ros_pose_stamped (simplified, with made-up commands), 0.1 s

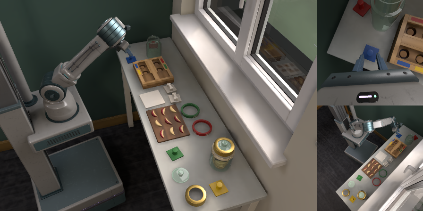R 526 248 65, 45 12 -88, 26 -96 0, 36. Base. Camera 26 -1118 1079, 32 63 -71, 89 -46 -1
pose: {position: {x: 0.5262, y: 0.2483, z: 0.0652}, orientation: {x: -0.962, y: -0.129, z: -0.240, w: 0.031}}
gripper: {position: 0.0360}
base: {forward: 0.0000, left: 0.0000, turn_left: 0.000}

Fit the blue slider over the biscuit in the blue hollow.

pose: {position: {x: 0.5370, y: 0.2517, z: 0.0471}, orientation: {x: -0.962, y: -0.129, z: -0.240, w: 0.031}}
